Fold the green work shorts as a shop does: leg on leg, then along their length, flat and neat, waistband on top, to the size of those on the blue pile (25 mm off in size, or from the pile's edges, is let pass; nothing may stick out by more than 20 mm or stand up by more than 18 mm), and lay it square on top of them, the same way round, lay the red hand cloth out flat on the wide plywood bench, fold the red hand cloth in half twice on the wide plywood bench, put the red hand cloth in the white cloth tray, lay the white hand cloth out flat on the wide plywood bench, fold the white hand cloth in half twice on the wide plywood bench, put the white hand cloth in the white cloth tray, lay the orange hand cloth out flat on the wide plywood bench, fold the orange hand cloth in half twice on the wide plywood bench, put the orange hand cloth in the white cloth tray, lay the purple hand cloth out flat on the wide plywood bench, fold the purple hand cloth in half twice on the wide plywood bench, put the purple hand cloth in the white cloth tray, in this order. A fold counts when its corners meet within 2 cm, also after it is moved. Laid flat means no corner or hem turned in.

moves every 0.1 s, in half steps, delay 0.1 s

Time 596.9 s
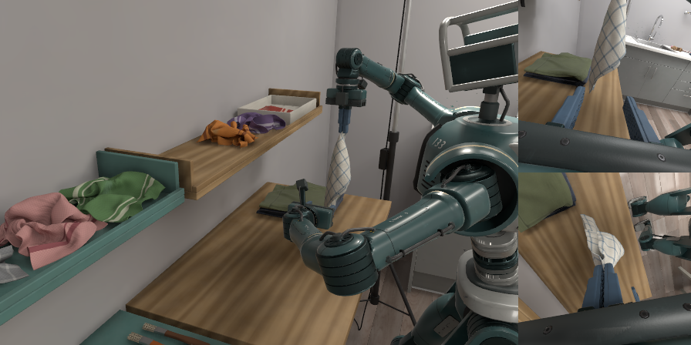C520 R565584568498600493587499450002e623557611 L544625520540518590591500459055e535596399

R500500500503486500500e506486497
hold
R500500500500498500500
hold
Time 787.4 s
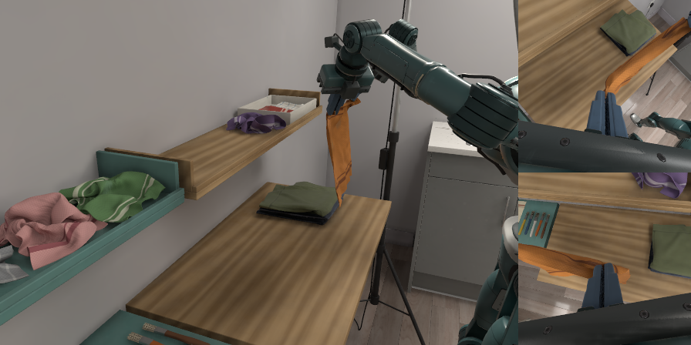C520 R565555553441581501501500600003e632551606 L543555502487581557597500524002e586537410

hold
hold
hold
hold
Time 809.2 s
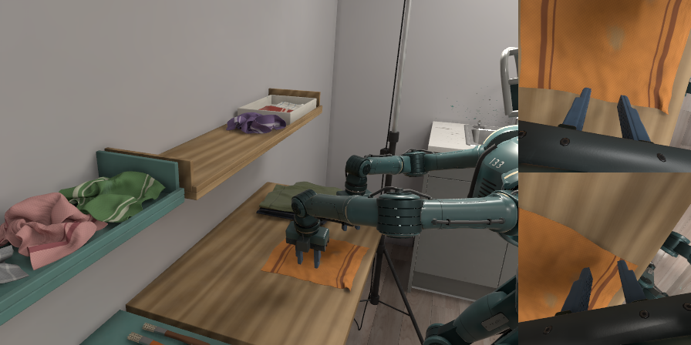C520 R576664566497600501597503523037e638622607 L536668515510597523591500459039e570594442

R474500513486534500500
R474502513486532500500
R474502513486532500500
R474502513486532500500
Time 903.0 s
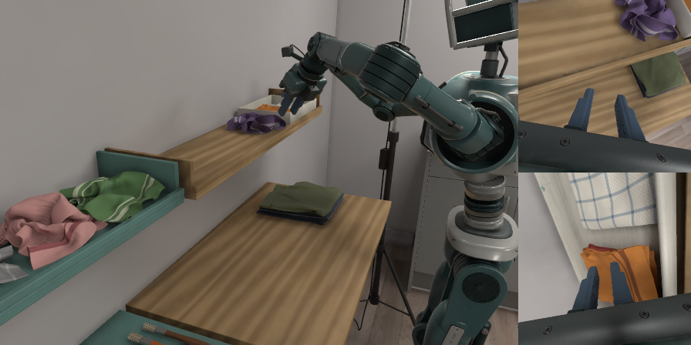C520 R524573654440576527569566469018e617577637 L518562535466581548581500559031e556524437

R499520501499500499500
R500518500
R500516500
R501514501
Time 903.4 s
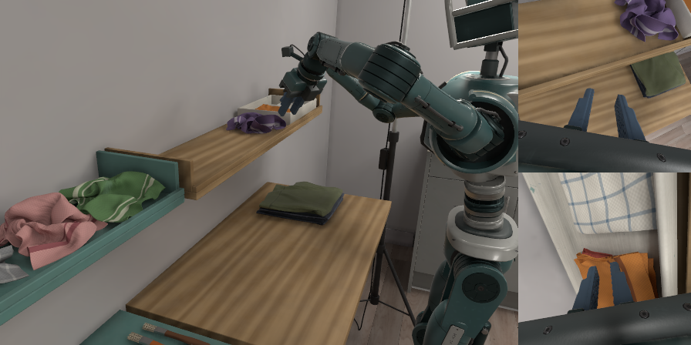C520 R524577655442577526570564468018e617578637 L518562535466581548581500559031e556524437

R501512499
R503508497
R504506496
R506504497
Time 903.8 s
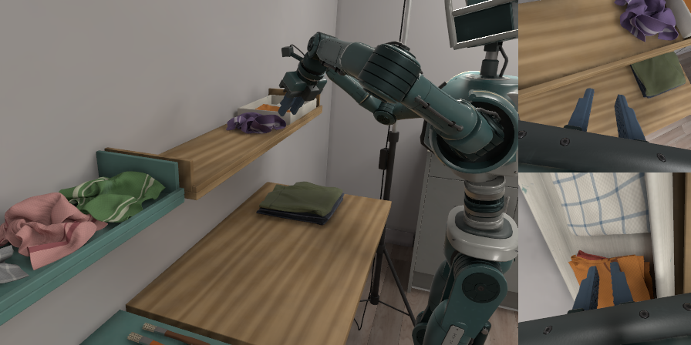C520 R524580655441577526570564468018e618580637 L518562535466581548581500559031e556524437

R506502497
R506500495499500499500
R506500495
R506500495499500499500
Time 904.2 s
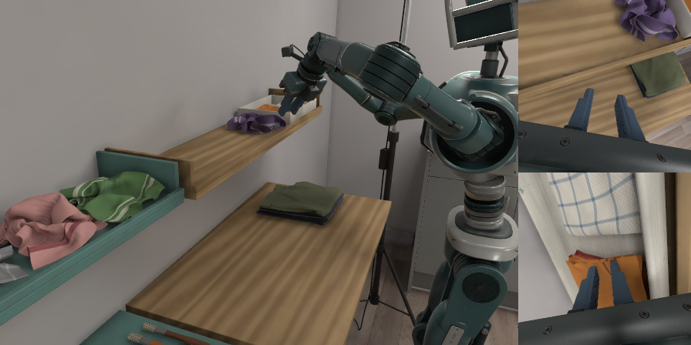C520 R525580654442577526570564468018e619581637 L518562535466581548581500559031e556524437

R507500496500500497500
R507500496
R507500493499500499500
R507500493
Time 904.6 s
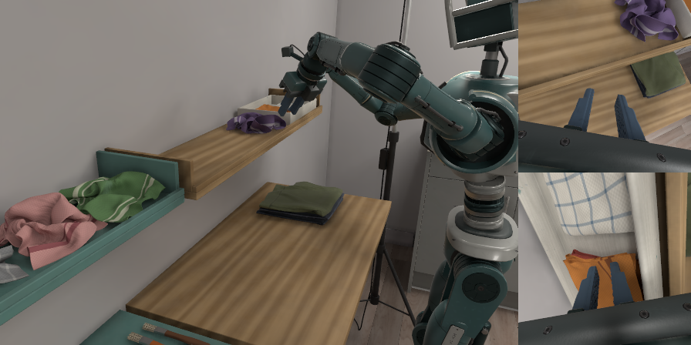C520 R527580653443578526571563468018e619581637 L518562535466581548581500559031e556524437

R509500495499500499500
R507500496
R503500497
hold
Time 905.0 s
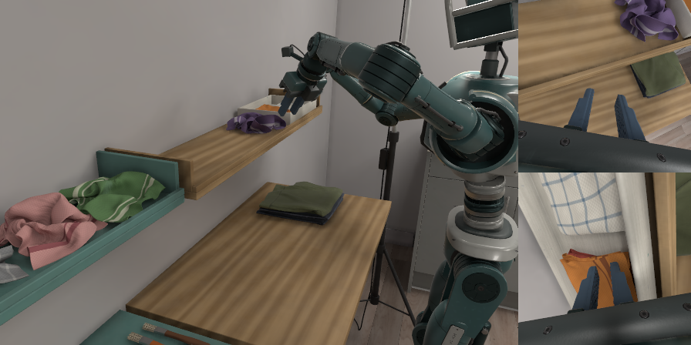C520 R528580652444579525571562467018e620582638 L518562535466581548581500559031e556524437

hold
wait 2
R499496499
R499492499501500499500
R499488499
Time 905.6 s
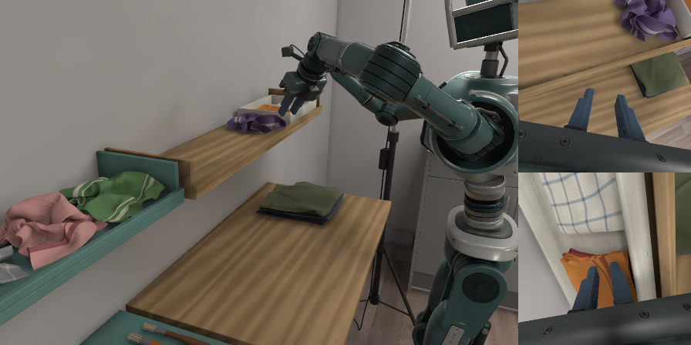C520 R528580651444579525572562467018e620581638 L518562535466581548581500559031e556524437

R499486499
R499484499
R500480497501498501500
R497474491501498504500
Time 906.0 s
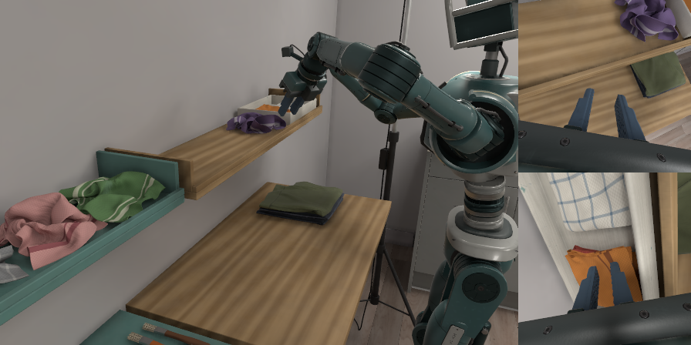C520 R528577651444579526572562468018e619579637 L518562535466581548581500559031e556524437

R496470487503500506500
R495466483503500506500
R495464480503500506500
R496470484
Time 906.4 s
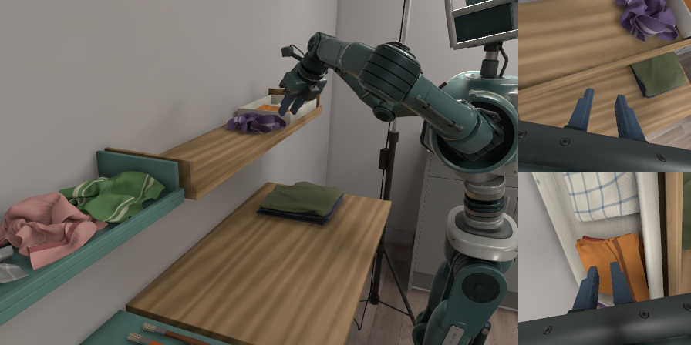C520 R527570648441576527569565469018e617577637 L518562535466581548581500559031e556524437

R498482489501500501500
hold
hold
hold
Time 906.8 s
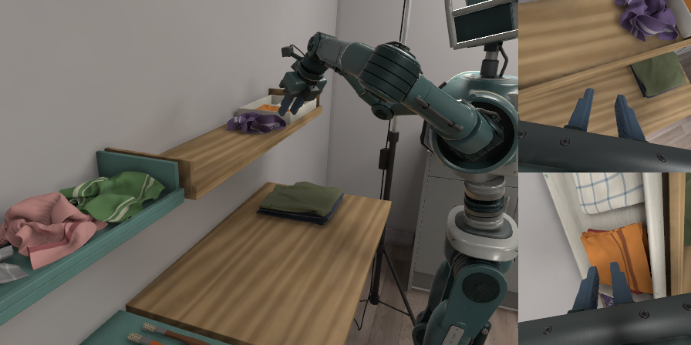C520 R527566646440575527569566470018e616575636 L518562535466581548581500559031e556524437

L500500506501496501500
L500500514501490501497
R500500500 L499500528503482503500
L496500539505476506500
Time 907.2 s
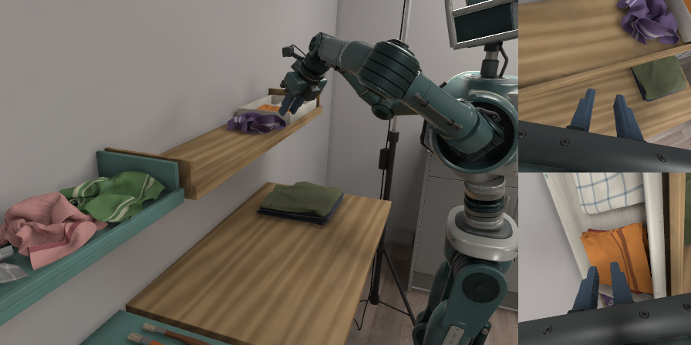C520 R527566646440575527568566470018e616575636 L518562537462580546578500563028e555523438

L497502547505472506500
L500504550505470506496
L500504550505470506500
L500504552507470507500
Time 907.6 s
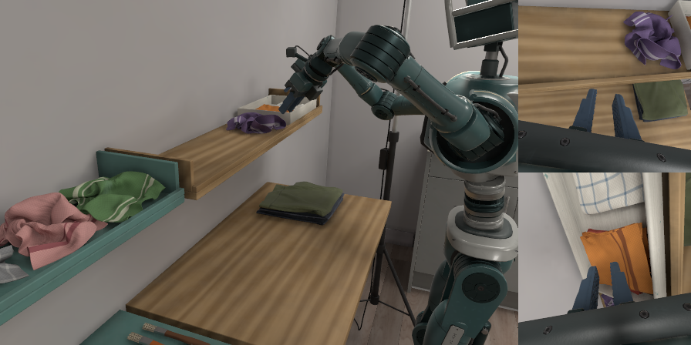C520 R527566646440575527569566470018e616575636 L517563548450577540562500578024e554517450

L502508558505472509500e506470585
L505510564504472510500
L508512570504472510500
L508518572505474509497
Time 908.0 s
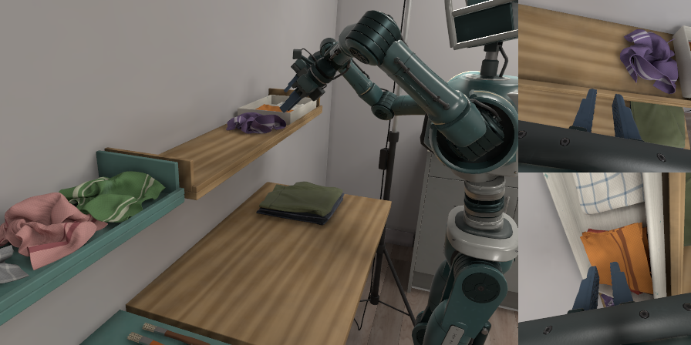C520 R527566646440575527568566470018e616575636 L518564561436571530544501590024e555511469

L506520568505474509500
L504520560504474510500
L501522548504478510500
L500522538503484509500
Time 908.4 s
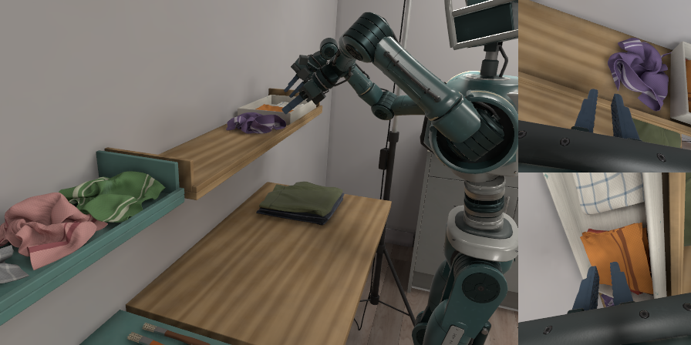C520 R527566646440575527569566470018e616575636 L519569576427565518525500597021e558511491

L496524531501488507500
L493524528501490507500e514516547
L494526522503490506500
L494524517501492504500
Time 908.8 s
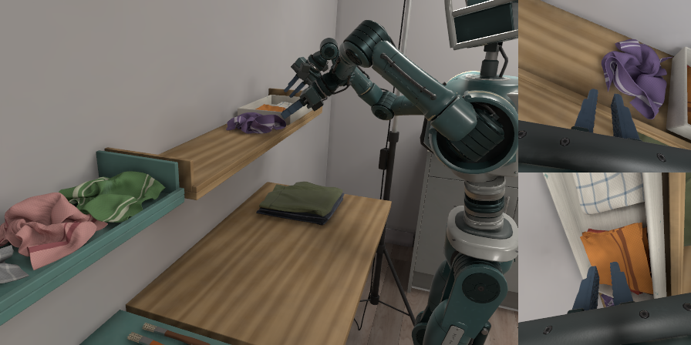C520 R527566646440575527568566470018e616575636 L518574583422561512515500599021e561515504

L494520508501494504500
L496512504500496503500
hold
hold
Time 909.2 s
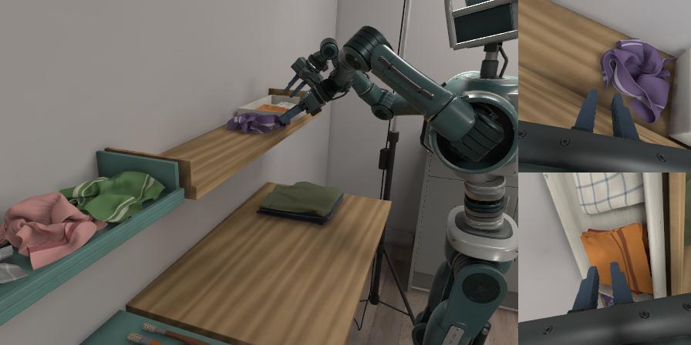C520 R527566646440575527568566470018e616575636 L517578584420559509511500599021e562518510

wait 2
L497502500
L492506500
L484512501
L482514501
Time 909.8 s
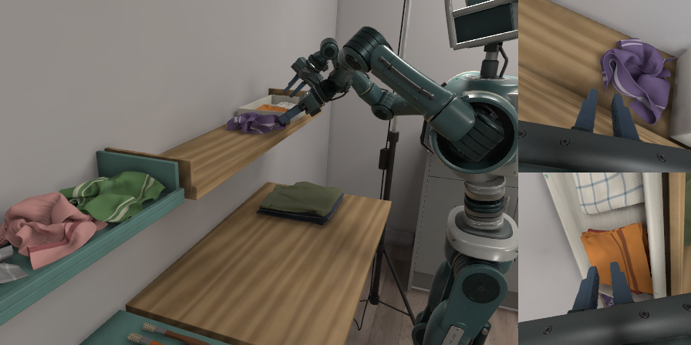C520 R527566646440575527568566470018e616575636 L516578584420559509511500599021e562519510

L480516502
L479516501501500501500
L480514502
L480512502500500500497
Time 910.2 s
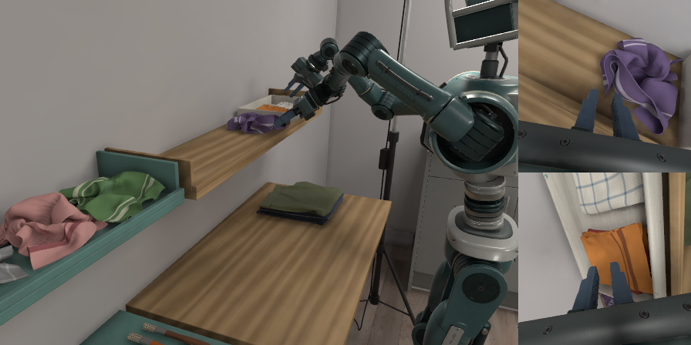C520 R527566646440575527568566470018e616575636 L512582585420559509511500599021e560522510

L483512502500500500500
L484514501
L484510501
L486510502
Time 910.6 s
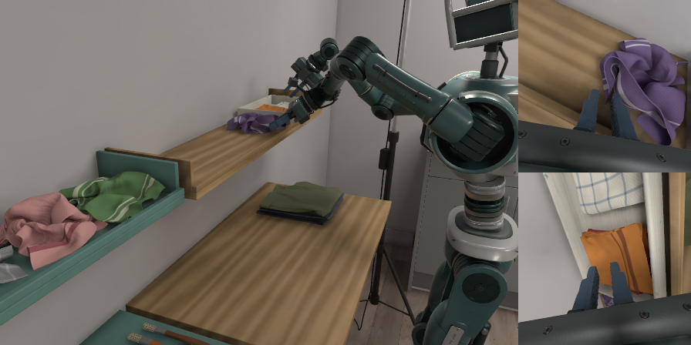C520 R527566646440575527568566470018e616575636 L508585585419559509511500599018e559524511

L489510502
L490508501
L492504500
L494504500
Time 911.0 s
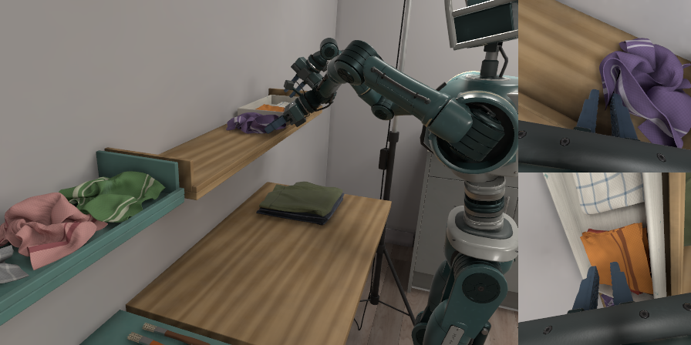C520 R527566646440575527568566470018e616575636 L505587586419559509511500599018e558526512

hold
hold
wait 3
L501500501
hold
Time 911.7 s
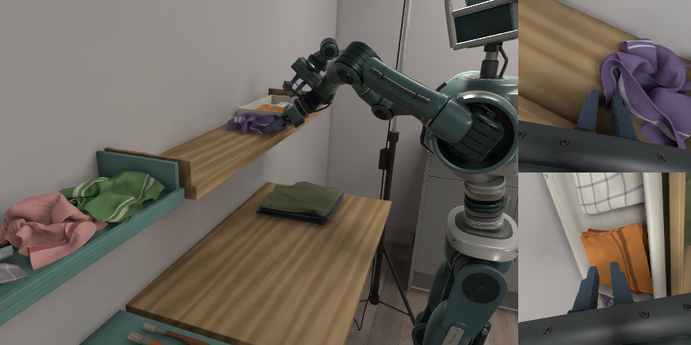C520 R527566646440575527568566470018e616575636 L504587586419558509511500599018e558527512

hold
hold
L501500499500500500482
hold
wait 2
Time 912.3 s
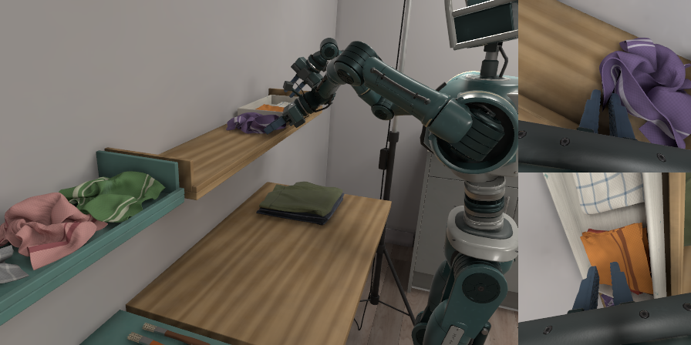C520 R527566646440575527568566470018e616575636 L505587586419558509511500599009e558527512

hold
hold
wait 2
L499496499497504500500
L499490496493508498500
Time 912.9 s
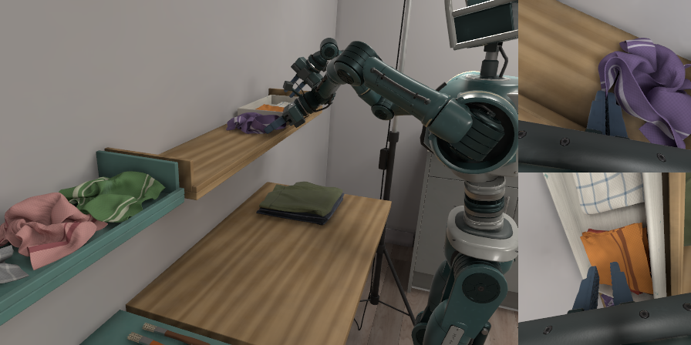C520 R527566646440575527568566470018e616575636 L505587586419558509511500599002e558527512

L499482493487516498500
L496478490483522499500
L496478487480524499500
L498480486477524499500
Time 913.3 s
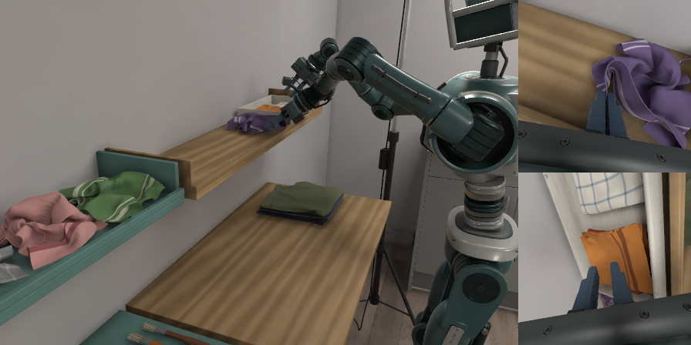C520 R527566646440575527568566470018e616575636 L504584584421560513522509597002e557524508

L496482484477526502500
L493484484477526502500
L492484483477524502500e501480475
L495488483479524504500
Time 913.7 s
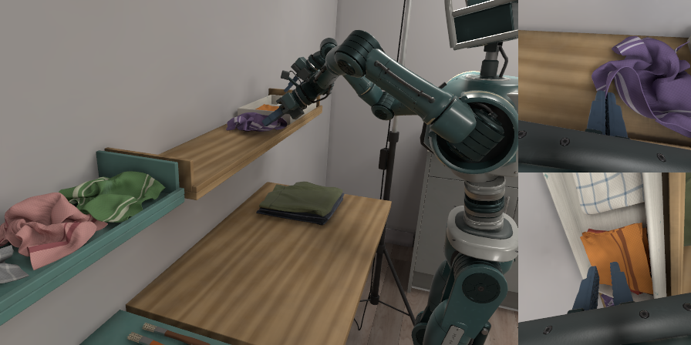C520 R527566646440575527568566470018e616575636 L503579581424562517540525588002e556520502

L495488480479526504500
L492490480479526504500
L491492478477526502500
L492494480477526502500
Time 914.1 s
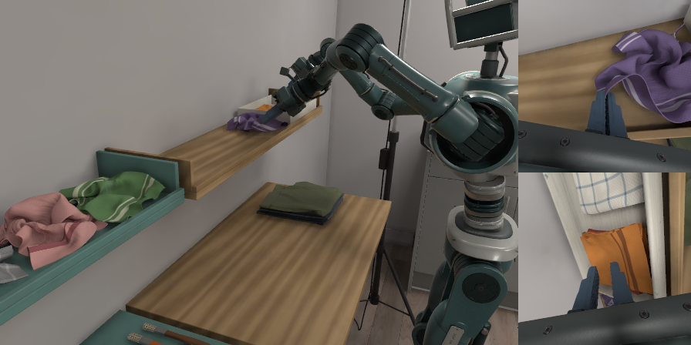C520 R527566646440575527568566470018e616575636 L502577576426563521555540574002e555517495

L492496480479524504500
L491498478480524505500
L492498477480526505500
L491498478480528505500
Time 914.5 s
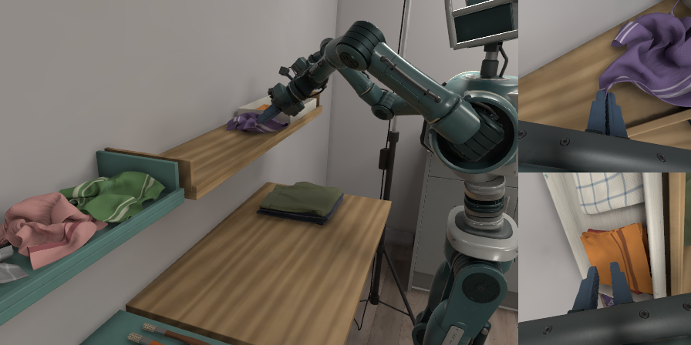C520 R527566646440575527568566470018e616575636 L500576572428565524566552554002e554515489

L491500478480526505500e486510464
L491502478480526505500e484512466
L489500477480526505500e491504467
L491500476480526505500
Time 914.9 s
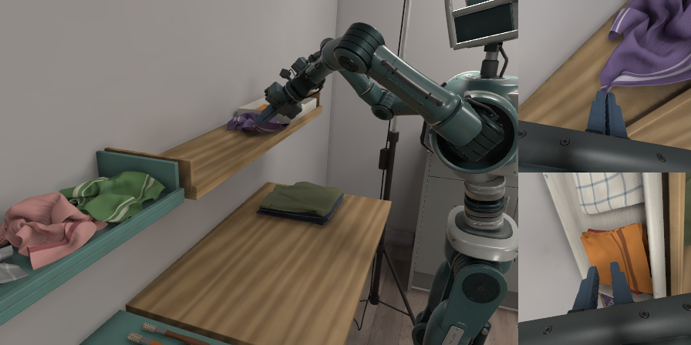C520 R527566646440575527569566470018e616575636 L498576567431567529573561531002e552516482

L490500474479526506500
L488500473479526506500e491510464
L488500470481526506500e487520457
L486502467483526505500e490518457
